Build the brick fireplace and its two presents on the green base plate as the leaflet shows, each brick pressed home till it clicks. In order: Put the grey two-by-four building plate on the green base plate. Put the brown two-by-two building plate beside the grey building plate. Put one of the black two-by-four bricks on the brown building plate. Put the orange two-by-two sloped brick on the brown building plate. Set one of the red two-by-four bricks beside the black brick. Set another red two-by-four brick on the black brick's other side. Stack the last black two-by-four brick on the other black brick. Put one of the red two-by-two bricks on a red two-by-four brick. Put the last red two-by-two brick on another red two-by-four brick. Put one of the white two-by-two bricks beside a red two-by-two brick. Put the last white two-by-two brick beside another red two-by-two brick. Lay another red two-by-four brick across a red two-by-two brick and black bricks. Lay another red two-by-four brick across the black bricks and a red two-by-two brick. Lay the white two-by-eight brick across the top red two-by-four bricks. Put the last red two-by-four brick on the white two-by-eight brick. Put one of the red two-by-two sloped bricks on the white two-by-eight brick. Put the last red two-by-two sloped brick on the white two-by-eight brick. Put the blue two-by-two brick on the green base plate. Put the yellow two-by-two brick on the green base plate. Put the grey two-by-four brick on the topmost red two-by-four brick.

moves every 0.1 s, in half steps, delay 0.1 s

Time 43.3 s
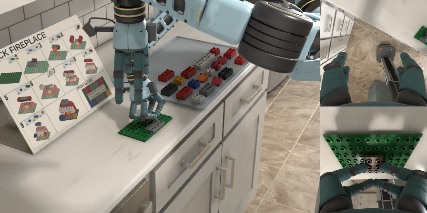C529 R489700584529594483551500586020t519482609i519518609m481506608r481494609e529612633 L483616481500600500508500600112t519566631i519434631m481434631r481566631e541573433

hold
R502502501
hold
hold
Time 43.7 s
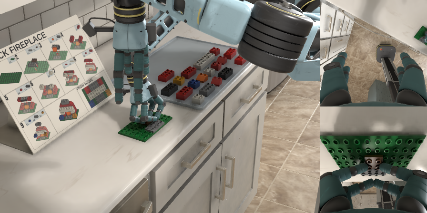C529 R489701584528595483551500586020t519482609i519518609m481506608r481494609e529613633 L483616481500600500508500600112t519566631i519434631m481434631r481566631e541573433

hold
R504500500
R505500498501500503500
R505502498
R503504499
R504504502
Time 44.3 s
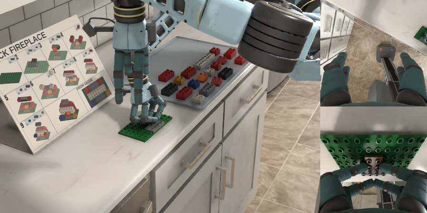C529 R489702584527595484551500586020t519482609i519518609m481506608r481494609e529613633 L483616481500600500508500600112t519566631i519434631m481434631r481566631e541573433

hold
R505502504
R507502505
R504502500t500504498m500497498r500503498
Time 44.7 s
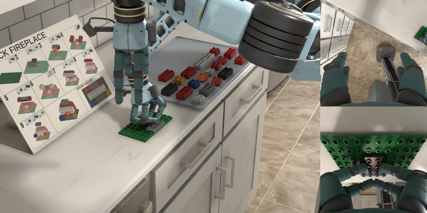C529 R489702584527595484551500586020t519482609i519518609m481506608r481494609e529613633 L483616481500600500508500600112t519566631i519434631m481434631r481566631e541573433

R502500496t500505497i500495497m500496497r500504497
R499502497i500494497m500495497r500505496
R497502501t500505497i500492496m500495496
R500502504t500505497i500491496m500494496r500506496
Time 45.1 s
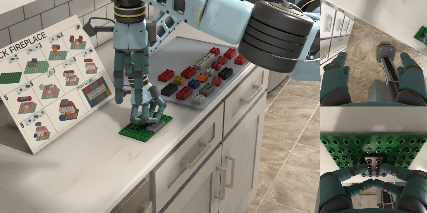C529 R489702584527595484551500586020t519483609i519519609m481506608r481494608e529613633 L483616481500600500508500600112t519566631i519434631m481434631r481566631e541573433

R503506503i500491495r500506495
R505516504m500494496
R504526502
R504526502t500506497
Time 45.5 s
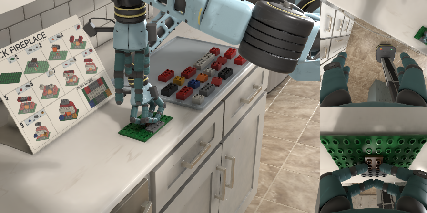C529 R489703584527595484551500586020t519482608i519519609m481506608r481494608e529614633 L483616481500600500508500600112t519566631i519434631m481434631r481566631e541573433

R504518502
R503508503
R503500503
R503498503
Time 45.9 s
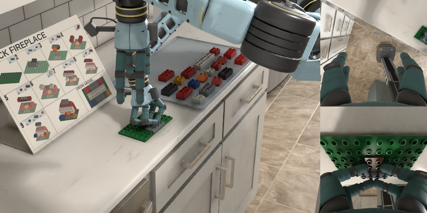C529 R489703584526595484552500586020t519483607i519519607m481506608r481494608e529614632 L483615481500600500508500600112t519566631i519434631m481434631r481566631e541573434

hold
hold
hold
hold
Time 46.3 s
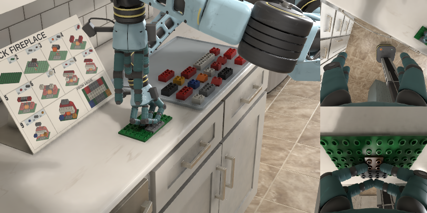C529 R489703584527595484551500586020t519483608i519519608m481506608r481494608e529614633 L483616481500600500508500600112t519566631i519434631m481434631r481566631e541573433

hold
Rt500503499i500495498m500497498r500503498
Rt500499500i500500499m500501500r500501500
Rt500498500i500502500m500502500r500498500
Rt500495500i500505500m500504500r500496500
Rt500493501i500507502m500512500r500488500
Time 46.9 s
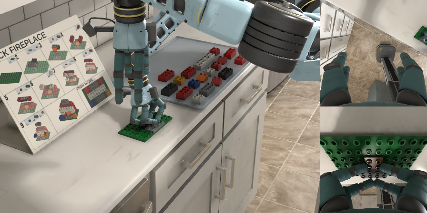C529 R489703584527595484551500586022t519482608i519519608m481507608r481493608e529614633 L483616481500600500508500600112t519566631i519434631m481434631r481566631e541573433

Rt500493501i500505501m500513500r500487500
Rt500497501i500501501m500511501r500489501
Rt500498501
R504498500t500498501i500500501
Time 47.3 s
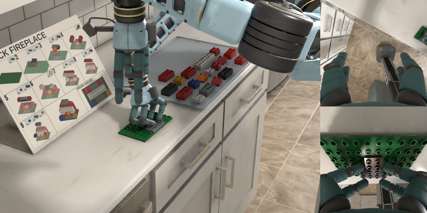C529 R489703584527595484552500586031t519476608i519523609m481520609r481481609e529614633 L483616481500600500508500600112t519566631i519434631m481434631r481566631e541573433

R504494500r500498500
R502484501t500501500i500499500m500499499r500501499
R502470501t500504498i500495497m500495497r500505497
R502458501t500507497i500492496m500492496r500508496
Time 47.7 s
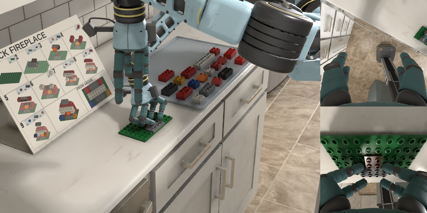C529 R489702584527595484551500586031t519476609i519523609m481521609r481479609e529613633 L483616481500600500508500600112t519566631i519434631m481434631r481566631e541573433

R504448502t500500501i500500501m500501501r500499501
R502446501t500500502i500502502m500504502r500496502
R504454502
R502468501
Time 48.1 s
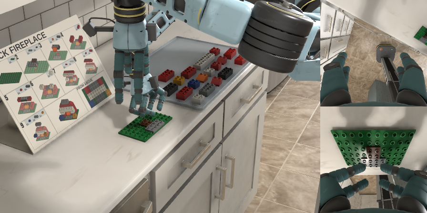C529 R489693584527595484552500586026t519478609i519521609m481520609r481480609e529608637 L483616481500600500508500600112t519566631i519434631m481434631r481566631e541573433

hold
hold
Rr500499500
hold
hold
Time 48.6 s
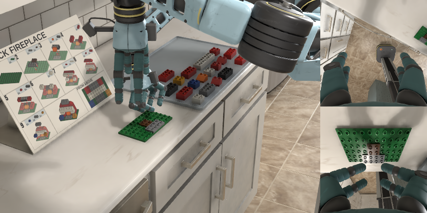C529 R489691584527595484551500586026t519479609i519521609m481521609r481478609e529607637 L483616481500600500508500600112t519566631i519434631m481434631r481566631e541573433

Rt500498503i500502503m500502503r500498503
Rt500489513i500511513m500512513r500489513
Rt500474520i500528521m500528521r500473521
Rt500462518i500536519m500536519r500464519
Rt500467509i500533511m500533511r500467511
Rt500481502i500519504m500519504r500481504
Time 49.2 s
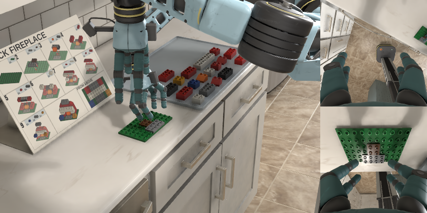C529 R489691584527595484551500586074t519454629i519544628m481544628r481456628e529607637 L483616481500600500508500600112t519566631i519434631m481434631r481566631e541573433

Rt500493499i500508500
Ri500505499m500505499r500495499
Rt500499500
R505494504t500512500i500490499m500490499r500510499
R509484510
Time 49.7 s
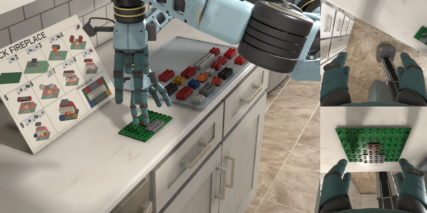C529 R489691584527595484551500586112t519434631i519565631m481565631r481435631e529607637 L483616481500600500508500600112t519566631i519434631m481434631r481566631e541573433

R523476528t500511500i500489500m500488500r500511500
R541472551t500501500i500499500m500499500r500501500
R564472579501500503500t500504501i500493501m500493501r500507501
R583476605503500503500t500504500i500496500m500496500r500504500
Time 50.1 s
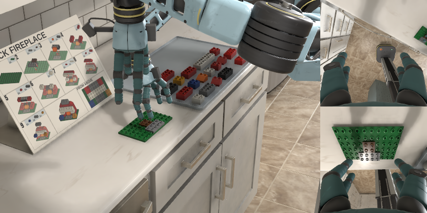C529 R492688588527595484551500586091t519446631i519554631m481553631r481446631e532605642 L483616481500600500508500600112t519566631i519434631m481434631r481566631e541573433

R598484620503500503500t500503500r500503500
R603488627503500503500t500500499i500501499m500501499r500498499e608472596
R606494630503500503500t500503500i500493500m500494500r500506500
R606496630503500503500t500501500i500499500m500499500r500501500
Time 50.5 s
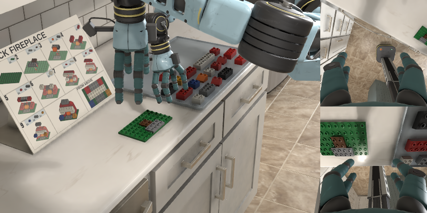C529 R506684606523596485552501586084t519449632i519550631m481550631r481449632e547600660 L483615481500600500508500600112t519566631i519434631m481434631r481566631e541573433

R606498630505498504500t500504500i500493500m500493500r500506500
R606500630505498504500t500499500i500502500m500502500r500499500
R606500630505500504500t500499500
R607502628505500504500
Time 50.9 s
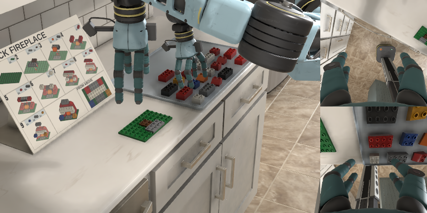C529 R524684629520597487551501586078t519452631i519546631m481546631r481453632e573598672 L483615481501600500508500600112t519566631i519434631m481434631r481566631e541573433

R607502628505500502500
R605504628505498502500e640494485
R600508621505498502500
R589514610
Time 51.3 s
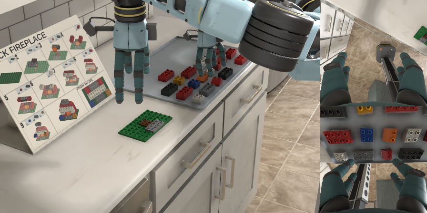C529 R541684650517598489551501586082t519451631i519549631m481549631r481451632e599596673 L483615481500600500508500600112t519566631i519434631m481434631r481566631e541573433

R577520593504500502500
R562526573
R542528549
R523528528
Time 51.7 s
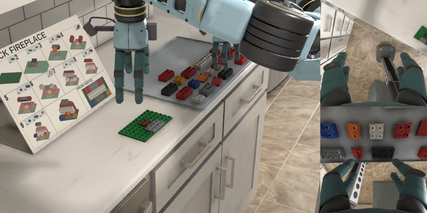C529 R555687667515598490551501586082t519451631i519549631m481549631r481451632e613595669 L483615481500600500508500600112t519566631i519434631m481434631r481566631e541573434

R510520511
hold
hold
R503500499
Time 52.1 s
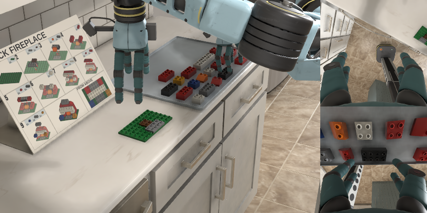C529 R557691671515598491551500586082t519451631i519549631m481549631r481451632e613595669 L483616482500600500508500600112t519566631i519434631m481434631r481566631e541573434

hold
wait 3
R502498496
R500500496
hold
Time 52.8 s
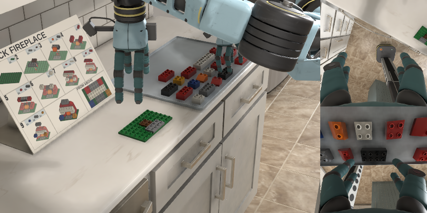C529 R557692671515598491551500586082t519451631i519549631m481549631r481451632e613595669 L483615481500600500508500600112t519566631i519434631m481434631r481566631e541573434

hold
hold
R503498499t500501499m500495500r500504500
Rt500501500m500493501r500507501
hold
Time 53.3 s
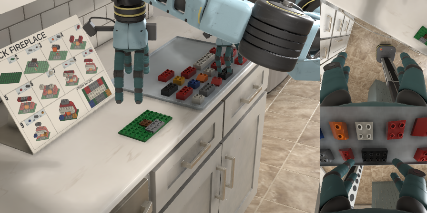C529 R557692670515598491551500586081t519451631i519549631m481547631r481452632e612595669 L483615481500600500508500600112t519566631i519434631m481434631r481566631e541573434

Rm500494501r500507501
Rm500494501r500507501
Rm500494501r500507501
Rm500494500r500506500
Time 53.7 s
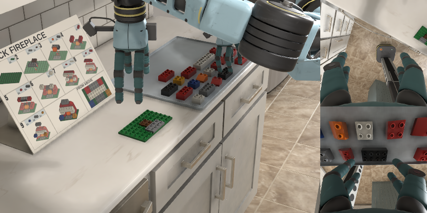C529 R557692670515598491551500586081t519451631i519549631m481541633r481459633e612595669 L483615481500600500508500600112t519566631i519434631m481434631r481566631e541573434

Rm500494500r500506500
Rm500494500r500506500
Rm500495500r500505500
Rm500495500r500505500
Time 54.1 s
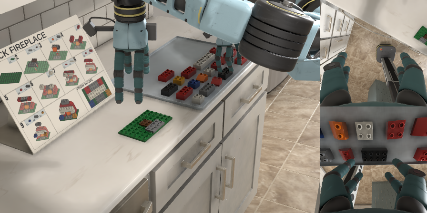C529 R557692670515598491551500586081t519451631i519549631m481534633r481467633e612595669 L483615481500600500508500600112t519566631i519434631m481434631r481566631e541573434

Rm500495500r500505500
Rm500496500r500505500
Rm500496500r500505500
Rm500496500r500505500
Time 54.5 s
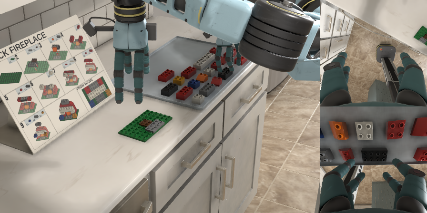C529 R557692670515598491551500586081t519451631i519549631m481529633r481472633e612595669 L483615481500600500508500600112t519566631i519434631m481434631r481566631e541573434

Rm500496500r500505500
Rm500496500r500505500
Rm500496500r500505500
Rm500496500r500505500
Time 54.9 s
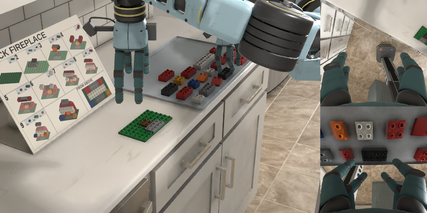C529 R557692670515598491551500586081t519451631i519549631m481525633r481477633e612595669 L483615481500600500508500600112t519566631i519434631m481434631r481566631e541573434

Rm500496500r500505500
Rm500496500r500505499
Rm500495500r500506499
Rm500495500r500506499
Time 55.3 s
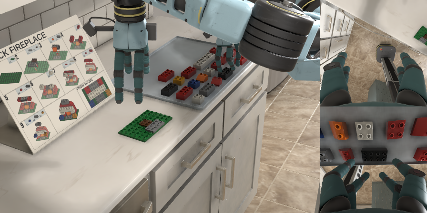C529 R557692670515598491551500586081t519451631i519549631m481520633r481483633e612595669 L483615481500600500508500600112t519566631i519434631m481434631r481566631e541573434

Rm500495499r500505499
Rm500495499r500505499
Rm500495499r500504499
Rm500495499
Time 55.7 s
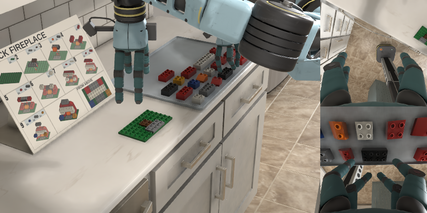C529 R557692670515598491551500586081t519451631i519549631m481515632r481489632e612595669 L483615481500600500508500600112t519566631i519434631m481434631r481566631e541573434

Rm500495499
Rm500496499
R503502499t500504500i500496500m500494500r500505500
R502516501m500494500
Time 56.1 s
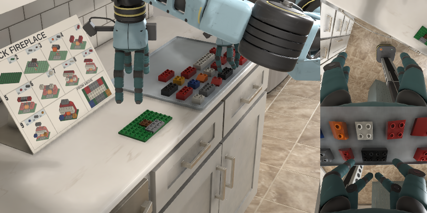C529 R557692670515598491551500586081t519451631i519549631m481510631r481491631e612595669 L483615481500600500508500600112t519566631i519434631m481434631r481566631e541573434

R504528502t500504500i500496500
R504534502t500504500i500496500
R502530501t500504500i500496500m500497499
R502520501t500504500i500496500
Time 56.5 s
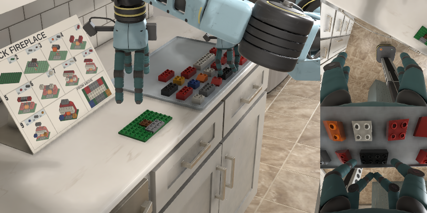C529 R558695671515598491551500586073t519456631i519545631m481507632r481493632e610595670 L483615481500600500508500600112t519566631i519434631m481434631r481566631e541573434

Rt500504500i500496500
Rt500504500i500496500
R503498499t500504500i500495500
Rt500505500
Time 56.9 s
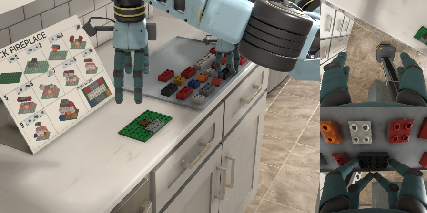C529 R557698671515598491551500586063t519461631i519540631m481507632r481493632e608595671 L483615482500600500508500600112t519566631i519434631m481434631r481566631e541573434

Rt500501500i500498500m500495498r500505498
Rt500505499i500491499m500488494r500512494
Rt500510499i500483498m500482491r500518491
Rt500512498i500480497m500479489r500520489
Rt500513498i500480497m500479489r500521489
hold
Ri500480497
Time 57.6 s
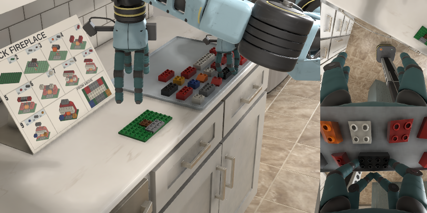C529 R558698671515598491551500586058t519464631i519538631m481505632r481495632e608595671 L483615481500600500508500600112t519566631i519434631m481434631r481566631e541573434

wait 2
R503490499
R501480498e516506494
R492462488e520504494
R477448472
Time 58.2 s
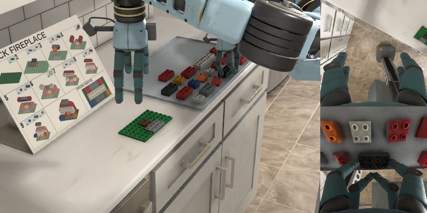C529 R557696671515598491551500586058t519464631i519538631m481505632r481495632e609595670 L483615482500600500508500600112t519566631i519434631m481434631r481566631e541573434

R454444447
R428450420
R407460400500500500500
R396470388
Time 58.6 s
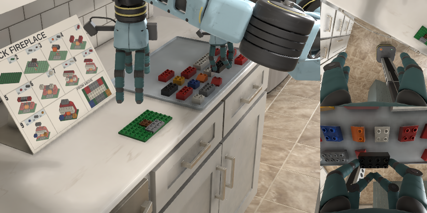C529 R549687662515598491551500586058t519464631i519538631m481505632r481495632e609596671 L483615481500600500508500600112t519566631i519434631m481434631r481566631e541573434

R394480385
R393486380
R393490380
R393492380e350504479
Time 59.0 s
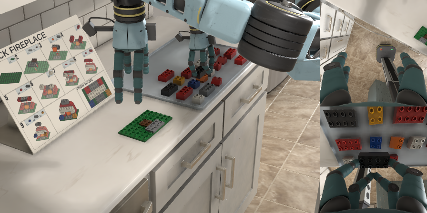C529 R530684642516598492551499586058t519464631i519538631m481505632r481495632e589597674 L483616481500600500508500600112t519566631i519434631m481434631r481566631e541573434

R392496382e350502464
R392498382e354500450
R392500382
R392502382
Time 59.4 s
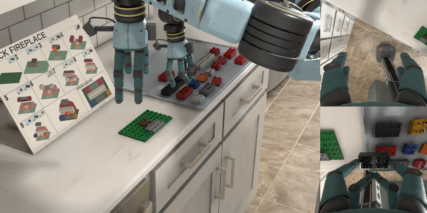C529 R511684622516598491551499586058t519464631i519538631m481505632r481495632e563597669 L483616481500600500508500600112t519566631i519434631m481434631r481566631e541573433

R394506385
R395510386500500504500
R405514394
R415520405
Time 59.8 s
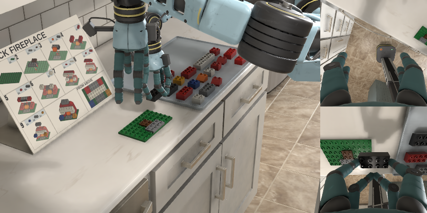C529 R493685603516598492551499586058t519464631i519538631m481505632r481495632e541600654 L483616481500600500508500600112t519566631i519434631m481434631r481566631e541573433

R432526426
R450534445
R469534467
R484530486
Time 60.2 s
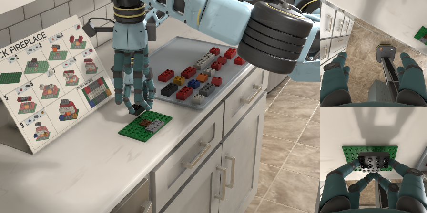C529 R481689590516598492551499586058t519464631i519538631m481505632r481495632e530605639 L483616481500600500508500600112t519566631i519434631m481434631r481566631e541573433

R495520498
R500510504
hold
hold
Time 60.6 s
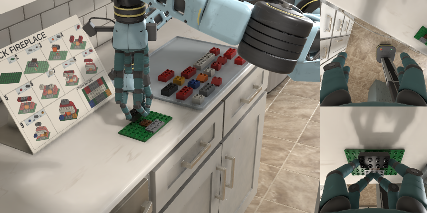C529 R480693589515599492551500586058t519464631i519538631m481505632r481495632e528607635 L483616481500600500508500600112t519566631i519434631m481434631r481566631e541573433

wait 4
R503498503
hold
hold
R504500502
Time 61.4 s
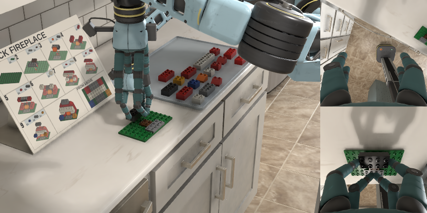C529 R480693589514599492551500586058t519464631i519538631m481505632r481495632e528607636 L483616481500600500508500600112t519566631i519434631m481434631r481566631e541573433

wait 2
R504500500498502499500
R506504501497502497500t500520496i500468492m500470481r500530481
R504508500t500528492i500457485m500462470r500538470
R504512500t500528492i500456484m500461469r500539469
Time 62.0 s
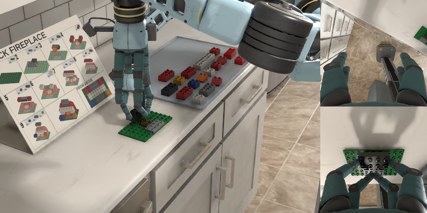C529 R480693589515598491552500586057t519465631i519538631m481505632r481495632e528607636 L483616481500600500508500600112t519566631i519434631m481434631r481566631e541573433

R504512500t500528492i500455484m500460469
R504510502i500455483
R502506501
hold
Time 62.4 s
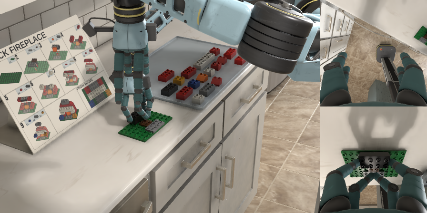C529 R480696589516598490552500585057t519465630i519538631m481505632r481495632e528609635 L483616481500600500508500600112t519566631i519434631m481434631r481566631e541573433

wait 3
R504500500
R503500497
R503504497
R503508499
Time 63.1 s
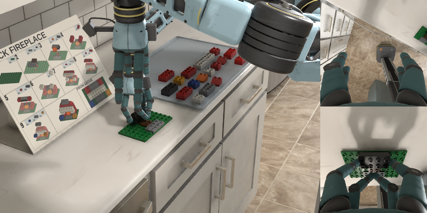C529 R480696589516598490552500586057t519465630i519538631m481505632r481495632e528609635 L483616481500600500508500600112t519566631i519434631m481434631r481566631e541573433

R504506502
hold
R507502505
hold
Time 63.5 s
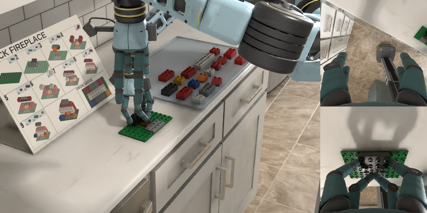C529 R480697588516598491552500585057t519465630i519538631m481505632r481495632e528609634 L483616481500600500508500600112t519566631i519434631m481434631r481566631e541573433

R504502500500500500500
R502502495
R499502497
R497502501
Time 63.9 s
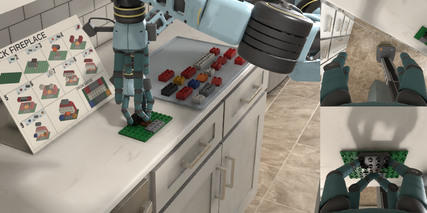C529 R481697589516598491552500586057t519465630i519538631m481505632r481495632e528610634 L483616481500600500508500600112t519566631i519434631m481434631r481566631e541573433

R498502504
R503506503
R505520504
R504532502
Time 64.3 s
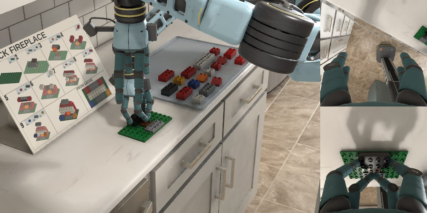C529 R480697588516598491552500586057t518465630i519538631m481505632r481495632e528610634 L483616481500600500508500600112t519566631i519434631m481434631r481566631e541573433

R504534502
R504524502
R503514503
R503502503
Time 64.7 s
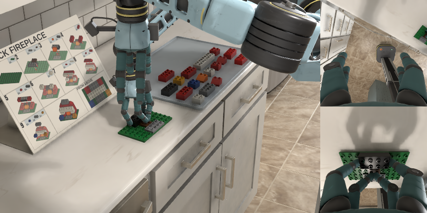C529 R480698588515598491552500585057t518465630i519538631m481505632r481496631e528611633 L484615481500600500508500600112t519566631i519434631m481434631r481566631e541573434

R503500503
hold
hold
hold
